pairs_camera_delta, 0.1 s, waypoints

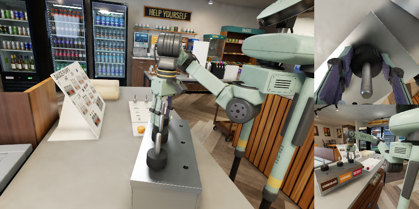R 17 49 615, -9 94 34, 76 -16 63, 46. Base. Camera 397, 8 -94 -34

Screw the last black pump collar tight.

position x=+0 y=+0 z=+0 rotation rx=-1.4 ry=+10.7 rz=+3.8 grip=-9 | base forward=+0 left=+0 turn_left=+0.0
